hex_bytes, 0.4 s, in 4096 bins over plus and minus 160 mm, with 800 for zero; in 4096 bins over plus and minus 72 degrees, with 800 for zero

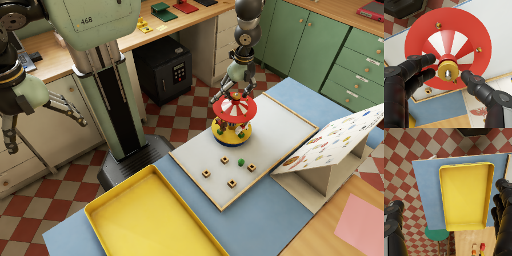R -337 415 355, 0 100 0, 78 0 62, 126, tips 0 -75 145, 23 74 147, 0 74 147, -23 74 147. L 155 582 658, 0 100 0, 98 0 22, 36, tips 0 28 145, 23 -26 147, 0 -26 147, -23 -102 130. Base. Camera 811, -1 76 65, 100 2 0

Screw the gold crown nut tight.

80080080080080080000080080080080080080080080080080080080081382F7F87FF8002C0B68800800800800800800800800800800800800800800800
